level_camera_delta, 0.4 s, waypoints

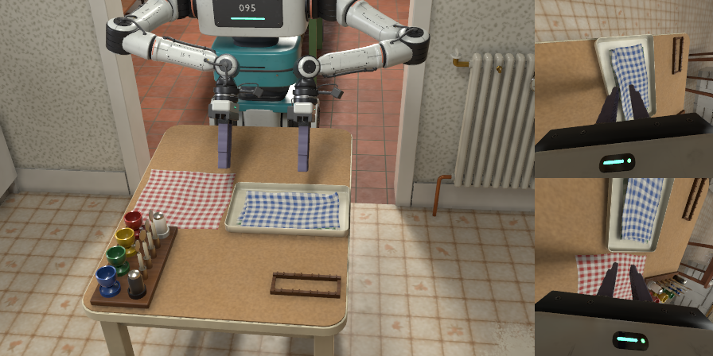R -158 925 1384, -8 85 -52, -12 -52 -84, 28. L 52 926 1357, -7 86 -51, -12 -52 -85, 25. Base. Camera 1017, -3 58 82, 100 5 0

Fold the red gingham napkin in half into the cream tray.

R406508499527501496505 L407507497526501496508 B500500500
